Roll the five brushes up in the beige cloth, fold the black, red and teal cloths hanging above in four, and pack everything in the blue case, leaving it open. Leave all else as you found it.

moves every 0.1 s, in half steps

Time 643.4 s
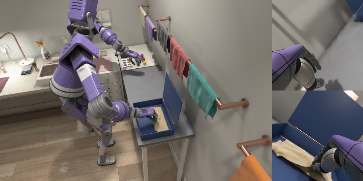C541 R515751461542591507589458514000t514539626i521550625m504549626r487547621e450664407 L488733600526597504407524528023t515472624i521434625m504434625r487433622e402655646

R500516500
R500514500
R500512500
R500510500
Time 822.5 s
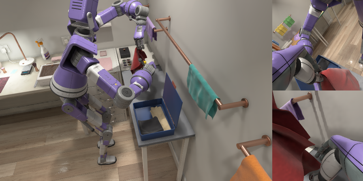C541 R504704542451561562579500562044t515518624i521576625m504576625r488577622e475672430 L497659535508600498527500596000t515463626i522450626m504451626r488453622e463622619

hold
Rt500505500i500495500m500495500r500495500
hold
Ri500495500m500495500r500495500
Rt500503500i500495500m500495500r500495500
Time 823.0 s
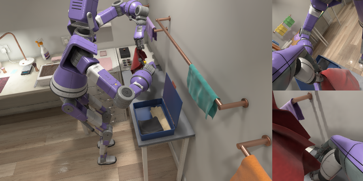C541 R504704541451561562579500562034t515522624i521571625m504571625r488571622e475672430 L497659535508600498527500596000t515463626i522450626m504451626r488453622e463622619

Rt500503500i500495500m500495500r500495500
Rt500503500i500495500m500495500r500495500
Rt500503500i500495500m500495500r500495500
Rt500504500i500495500m500495500r500495500
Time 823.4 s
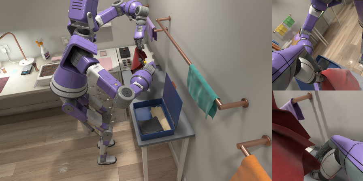C541 R504704541451561562579500562024t515526624i521564626m504564626r488564622e475672430 L497659535508600498527500596000t515463626i522450626m504451626r488453622e463622619

Rt500504500i500494500m500494500r500495500
Rt500504500i500494500m500494500r500495500
Rt500504500i500494500m500494500r500495500
Rt500504500i500494500m500494500r500495500
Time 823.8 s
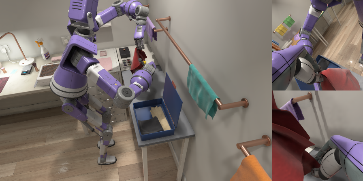C541 R504704541451561562579500562013t515530624i521558626m504558626r488559622e475672430 L497659535508600498527500596000t515463626i522450626m504451626r488453622e463622619

Rt500504500i500494500m500494500r500495500
Rt500504500i500494499m500494499r500495500
Rt500505500i500493499m500494500r500495500
Rt499505500i500495499m500495500r500495500
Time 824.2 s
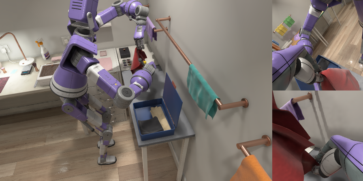C541 R504704541451561562579500562000t516535625i522550625m504549626r488551622e475672430 L497659535508600498527500596000t515463626i522450626m504451626r488453622e463622619

Rt499505500r500495500
Rt500507500
Rt500508499
Rt500507498i499495498m500497498
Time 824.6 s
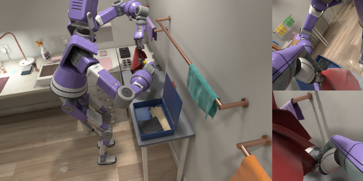C541 R504704541451561562579500562000t515537626i522550626m504549626r488547622e475672430 L497659535508600498527500596000t515463626i522450626m504451626r488453622e463622619

Rt500512496i499492497m500495498
Rt501513496
Rm501496498
Ri498492497
hold
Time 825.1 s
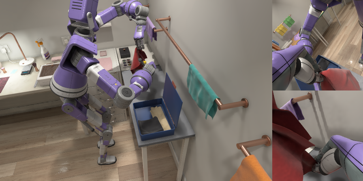C541 R504704541451561562579500562000t516537625i522550626m504548626r488547622e475672430 L497659535508600498527500596000t515463626i522450626m504451626r488453622e463622619

Rt500512496
hold
hold
R499502502
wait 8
R499500502
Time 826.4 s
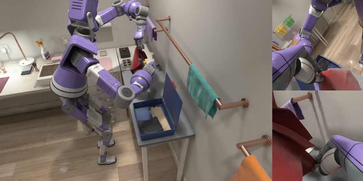C541 R504704542451561562579500562000t515537625i521550625m504548626r488547622e475672430 L497659535508600498527500596000t515463626i522450626m504451626r488453622e463622619

hold
hold
hold
R501500498498498499500 L499500502500498500500
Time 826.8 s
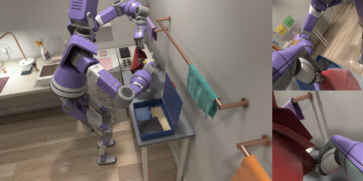C541 R504704542451562562579500562000t515537625i521550625m504548626r488547622e475672430 L497659535508600498527500596000t515463626i522450626m504451626r488453622e463622619

L499502504500494500500
R499500496497500497500 L501506509500486500500e487494512
R500502494495500496500 L502510513499482502500e484494515
R502500490494498494500 L501512515499476502500
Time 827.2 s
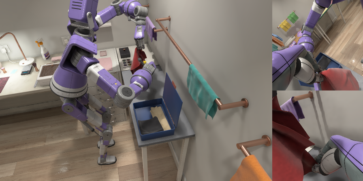C541 R504704541452564560578500562000t515537625i521550625m504548626r488547622e475671430 L497661537508600498517500599000t515463626i522450626m504451626r488453622e461621622

R503502491492498493500 L500516517499472502500
R503500491492498493500 L501514520500470500500
R502502490492498493500 L501514520500470500500
R502500490492498493500 L501514520500470500500
